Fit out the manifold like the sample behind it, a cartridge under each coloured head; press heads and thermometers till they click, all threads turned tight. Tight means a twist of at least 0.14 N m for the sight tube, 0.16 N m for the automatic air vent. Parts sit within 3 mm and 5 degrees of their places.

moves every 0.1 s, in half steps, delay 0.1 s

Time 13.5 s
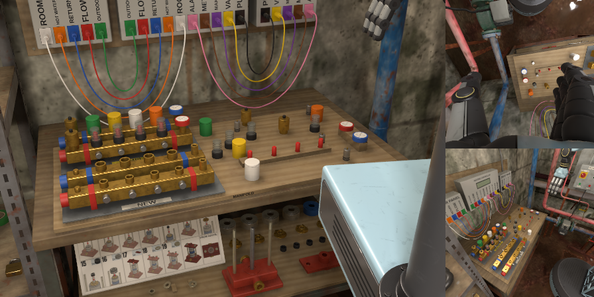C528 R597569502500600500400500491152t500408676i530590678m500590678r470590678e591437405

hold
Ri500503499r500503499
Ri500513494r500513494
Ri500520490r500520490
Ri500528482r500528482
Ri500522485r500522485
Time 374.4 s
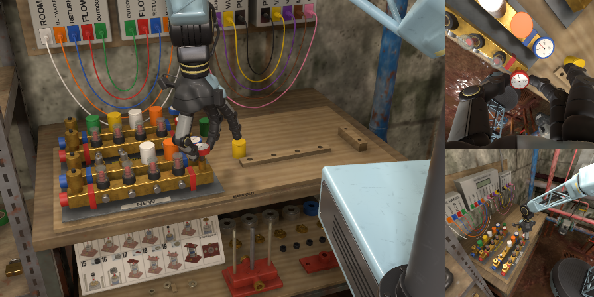C528 R484631488503600505560495580032t500471675i530595676m500526677r470594676e491486398

R501508498
R502510501
R502514501
R500516500
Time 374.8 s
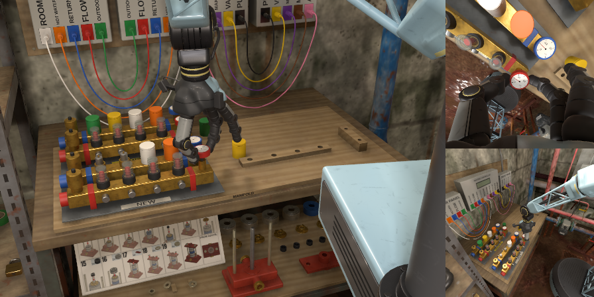C528 R484633488503600505560495580032t500471675i530595676m500526677r470594676e491487399

R500516500
R502514501
R502518501
R500520500
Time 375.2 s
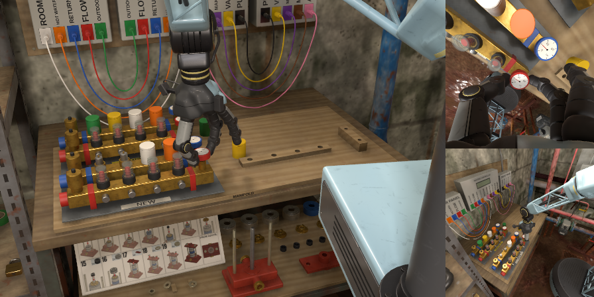C528 R484635488503600505560495580032t500471675i530595676m500526677r470594676e490488400

R502522501
R502526501
R500528500
R500518500
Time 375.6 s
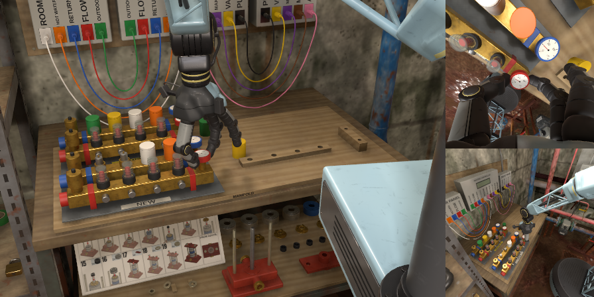C528 R484637488503600505560495580031t500471674i530595676m500526677r470594676e490489400

hold
hold
R501510498
R501502498
R503498499
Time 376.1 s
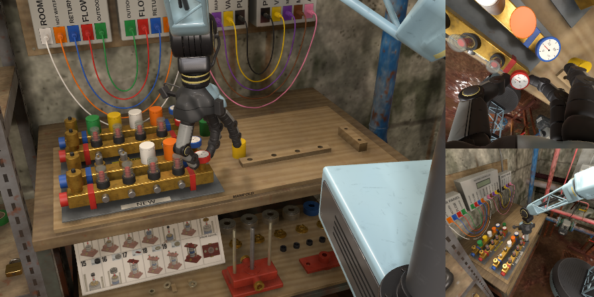C528 R484636488503600505560495580031t500471674i530595676m500526677r470594676e490489400

R503494499
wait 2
R500498500t500518494m500472489
R500500500t500501500m500499500
Rt500499500m500500501
Rm500500499
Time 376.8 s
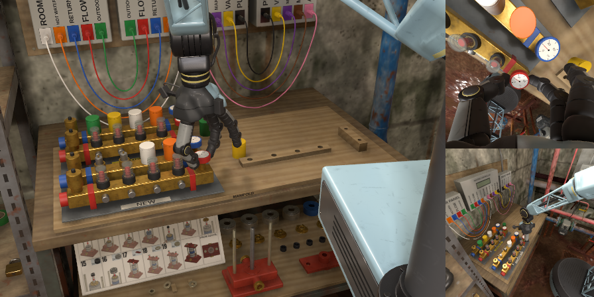C528 R484636488503600505560495580035t500469675i530595676m500527678r470594676e490488400

Rt500500499m500500499
R500500500t500499499
R500492500t500496500i500502499m500504500r500502499
R502480501t500490501i500515492m500510500r500515492
R501462503500502500500t500487501i500520488m500514500r500517491e503486486
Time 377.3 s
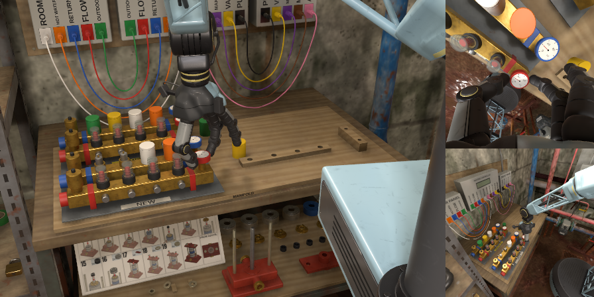C528 R483635488503600505560495580040t500466675i530596675m500530678r470595676e490488400

R500450511500508500500t500491501i500520488m500510500r500517490e502486484
R499456530500522500500t500496500i500516489m500504500r500515490
R500472554498536499500i500510492r500513490
R499488584498556499500i500505495r500510492
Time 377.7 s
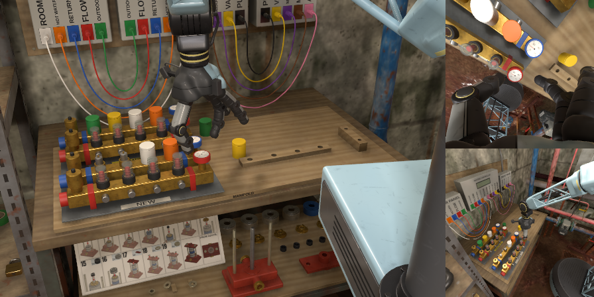C528 R484626491503600505566495575061t500457676i530619662m500541678r470614665e491486398

R499496605500572500500i500503497
R500500614502578501500e485586569
R499500616502580501500e493590577
R498502613501578503500r500501499e506584582
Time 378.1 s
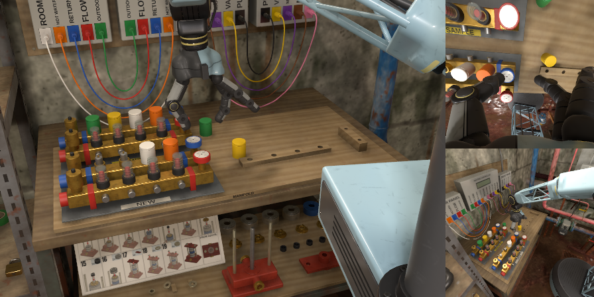C528 R483625515506600501596494526061t500457675i530621660m500541678r470624658e488500409

R500502610501574503500i500505496e518578585
R502506604502572501500e526578586
R499514601502570501500i500503497e536580588
R498526596501566503500e546584589
